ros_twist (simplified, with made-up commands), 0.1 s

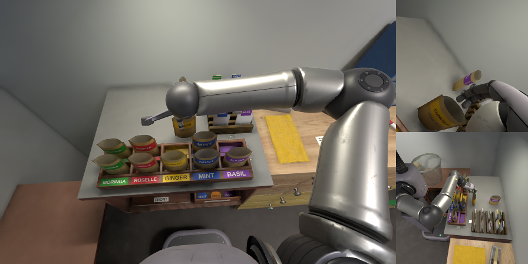R 459 24 150, -1 0 -100, 100 7 -1, 51, tips 13 8 105, 20 71 106, 6 71 105, -8 34 55. Base. Head -4 57. Camera 121 -7 588, 54 -4 -84, -7 -100 0

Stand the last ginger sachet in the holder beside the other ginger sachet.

twist: {linear: {x: 0.045, y: -0.011, z: -0.079}, angular: {x: 0.00, y: 0.00, z: 0.00}}
gripper: {position: 0.051}
thumb: {thumb_x: 0.000, thumb_y: 0.000, thumb_z: 0.000}
index: {index_x: 0.000, index_y: 0.000, index_z: 0.000}
middle: {middle_x: 0.000, middle_y: 0.000, middle_z: 0.000}
ring: {ring_x: 0.000, ring_y: 0.000, ring_z: 0.000}
cmd_vel: {linear: {x: 0.000, y: 0.000}, angular: {z: 0.00}}
head: {pan: 0.00, tilt: 0.00}
